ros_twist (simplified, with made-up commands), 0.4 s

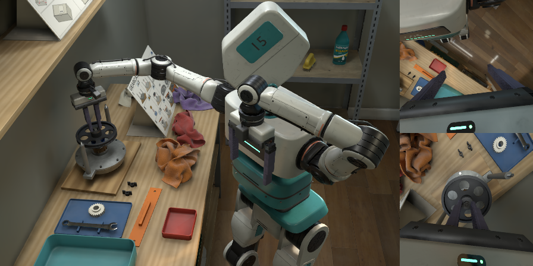R 414 -641 216, 0 0 -100, 99 -11 0, 27. L 271 139 447, 0 0 -100, 0 100 0, 128. Base. Camera 951 866 1330, -46 -65 -61, -80 60 -4

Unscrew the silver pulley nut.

right_twist: {linear: {x: -0.002, y: -0.002, z: 0.002}, angular: {x: 0.00, y: 0.00, z: -1.59}}
right_gripper: {position: 0.012}
left_twist: {linear: {x: 0.000, y: 0.000, z: 0.000}, angular: {x: 0.00, y: 0.00, z: 0.00}}
left_gripper: {position: 0.128}
cmd_vel: {linear: {x: 0.000, y: 0.000}, angular: {z: 0.000}}
